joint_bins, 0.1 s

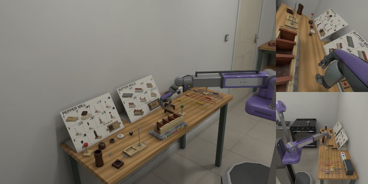R joints -36 89 184 7 -54 -10, 650 481 984, -3 -1 -100, 71 70 -3, 24, tips 15 28 122, 24 67 123, 6 67 123, -8 31 78, -18 32 71. Torso joints 699. Base. Camera -353 1833 1865, 63 -66 -40, -74 -67 -5

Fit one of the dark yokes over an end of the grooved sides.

132 127 124 121 130 140 69 128 128 128 128 128 128 128 128 128 128 128 128 128 128 128 128 128 128 128
